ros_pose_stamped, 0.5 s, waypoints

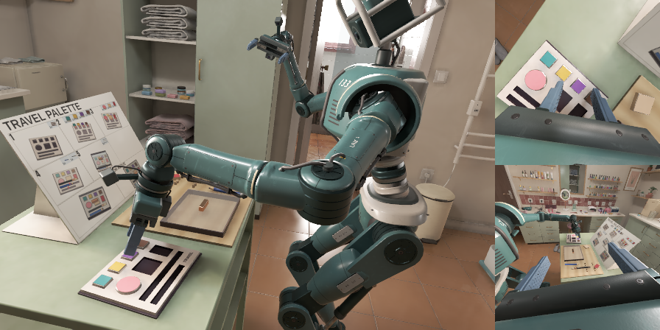R 391 -196 413, 15 96 -24, 95 -8 29, 110. L 515 486 53, 31 15 -94, 45 -90 0, 53. Base. Camera 191 988 460, 18 -91 -37, -97 -22 8
right_pose: {position: {x: 0.3907, y: -0.1959, z: 0.4133}, orientation: {x: -0.514, y: -0.595, z: -0.524, w: 0.326}}
right_gripper: {position: 0.1100}
left_pose: {position: {x: 0.5155, y: 0.4865, z: 0.0534}, orientation: {x: -0.959, y: -0.225, z: -0.169, w: 0.039}}
left_gripper: {position: 0.0525}
base: {forward: 0.0000, left: 0.0000, turn_left: 0.000}

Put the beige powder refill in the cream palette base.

right_pose: {position: {x: 0.3907, y: -0.1959, z: 0.4131}, orientation: {x: -0.514, y: -0.595, z: -0.524, w: 0.326}}
left_pose: {position: {x: 0.5849, y: 0.3390, z: 0.0540}, orientation: {x: -0.966, y: -0.194, z: -0.169, w: 0.031}}
base: {forward: -0.0001, left: 0.0000, turn_left: 0.000}
